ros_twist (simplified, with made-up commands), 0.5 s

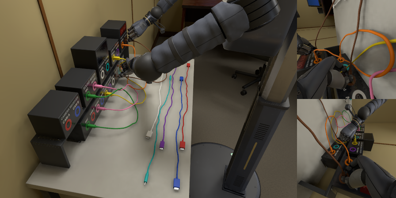R 670 -225 167, 77 11 -62, -14 99 0, 0, tips 15 37 125, 18 57 126, 7 45 63, -10 43 56, -22 42 51. L 624 -10 54, 79 17 -59, -13 99 10, 0, tips 24 -40 123, 16 -56 126, 7 -45 63, -10 -43 56, -22 -41 51. Base. Camera 90 866 673, 30 -73 -61, -92 -38 0

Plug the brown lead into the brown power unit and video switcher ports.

right_twist: {linear: {x: 0.000, y: 0.000, z: 0.000}, angular: {x: 0.00, y: 0.00, z: 0.00}}
right_gripper: {position: 0.000}
right_thumb: {thumb_x: 0.000, thumb_y: 0.000, thumb_z: 0.000}
right_index: {index_x: 0.000, index_y: 0.000, index_z: 0.000}
right_middle: {middle_x: 0.000, middle_y: 0.000, middle_z: 0.000}
right_ring: {ring_x: 0.000, ring_y: 0.000, ring_z: 0.000}
right_little: {little_x: 0.000, little_y: 0.000, little_z: 0.000}
left_twist: {linear: {x: -0.001, y: 0.001, z: 0.000}, angular: {x: -0.18, y: -0.03, z: 0.00}}
left_gripper: {position: 0.000}
left_thumb: {thumb_x: -0.002, thumb_y: 0.020, thumb_z: 0.013}
left_index: {index_x: -0.003, index_y: -0.018, index_z: 0.013}
left_middle: {middle_x: 0.000, middle_y: 0.000, middle_z: 0.000}
left_ring: {ring_x: 0.000, ring_y: 0.000, ring_z: 0.000}
left_little: {little_x: 0.000, little_y: 0.000, little_z: 0.000}
cmd_vel: {linear: {x: 0.000, y: 0.000}, angular: {z: 0.000}}
